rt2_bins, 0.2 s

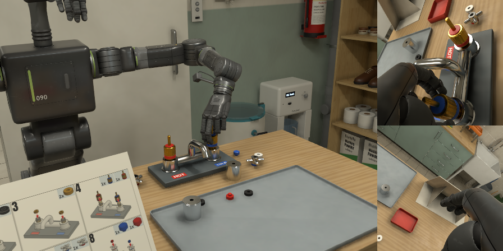R 435 39 1340, 0 0 -100, 100 0 0, 96, tips 15 -12 123, 21 106 124, 4 106 125, -13 107 122, -28 104 102. L 463 409 941, -1 1 -100, -60 80 1, 37, tips 15 -20 125, 24 -73 125, 7 -73 126, -10 -40 65, -21 -40 59. Camera 1453 -177 1402, -84 43 -34, 46 88 -4

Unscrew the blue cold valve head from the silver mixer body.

0 129 128 128 128 128 128 0 128 128 128 128 128 128 128 128 128 128 128 128 128 128 128 129 128 127 128 128 103 204 128 120 128 128 135 128 128 135 128 128 128 128 128 128 128
